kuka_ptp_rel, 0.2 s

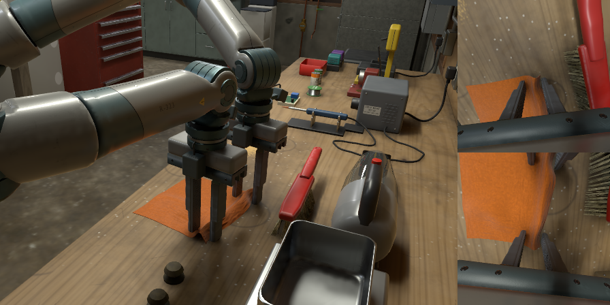R joints 93 -16 -91 59 93 -90 -4, 596 230 14, 0 1 -100, 98 -19 0, 35. L joints -53 139 32 96 118 -60 111, 623 377 14, 0 0 -100, 98 -19 0, 36. Torso joints 637. Camera 844 -325 450, -32 85 -43, 93 37 4

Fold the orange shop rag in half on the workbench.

R: PTP_REL {A1 -0.04, A2 0.08, A3 0.10, A4 0.82, A5 0.01, A6 -0.06, A7 0.78}
R: GRIP(25.5)
L: PTP_REL {A1 0.33, A2 -0.50, A3 -0.22, A4 0.72, A5 -0.09, A6 0.01, A7 0.09}
L: GRIP(26.1)
